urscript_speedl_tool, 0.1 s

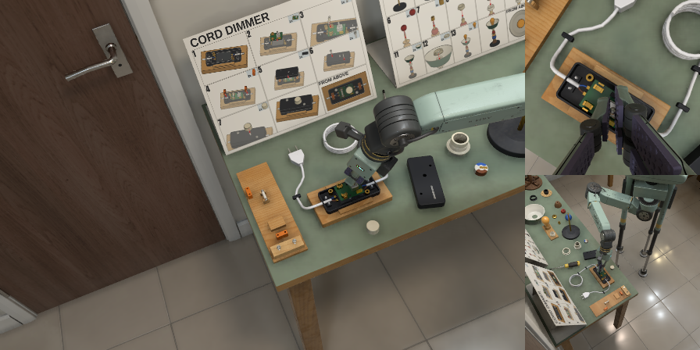R 63 886 616, -28 94 22, 62 0 78, 5. Base. Camera 966, -12 80 58, 99 15 0

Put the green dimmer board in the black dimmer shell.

speedl(in_tool([-0.003, 0.003, 0.013, 0.03, -0.09, -0.09]), a=5)
rq_move(254)
set_base([0.000, 0.000, 0.00])
